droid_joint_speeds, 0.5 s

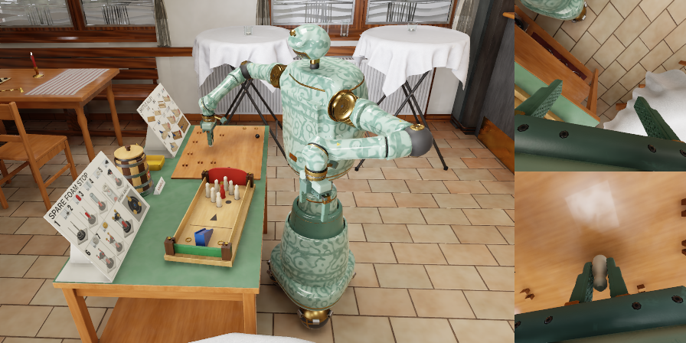R joints 20 85 -38 107 100 -80 80, 354 -483 58, 1 -1 -100, 59 81 0, 21. L joints 36 94 -34 125 122 -101 65, 337 421 199, 0 0 -100, 0 100 0, 110. Torso joints 340. Base. Camera 957 1257 942, -39 -77 -51, -89 46 -2

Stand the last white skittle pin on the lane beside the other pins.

[0.41, -0.34, 0.04, 0.38, 0.19, -0.85, 0.85, 1.00, 0.00, 0.00, 0.00, 0.00, 0.00, 0.00, 0.00, 0.00, 0.000, 0.000, 0.000, 0.000]
